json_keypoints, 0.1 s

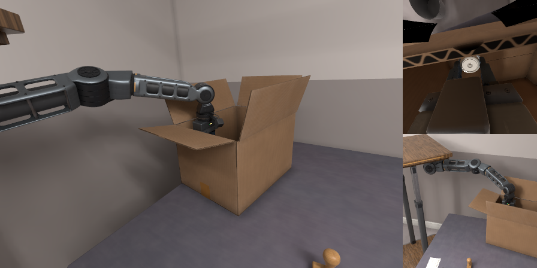R 668 -650 902, 10 -1 -100, 61 -79 7, 44. Camera -65 -559 1219, 94 -9 -33, -12 -99 -8
{"arm": {"points": [656.1, -648.9, 1021.9, 648.1, -624.9, 900.3, 687.0, -675.7, 904.6]}}

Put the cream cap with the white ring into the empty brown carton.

{"arm": {"points": [656.8, -647.7, 1014.8, 649.5, -624.7, 893.3, 686.9, -673.6, 897.4]}}
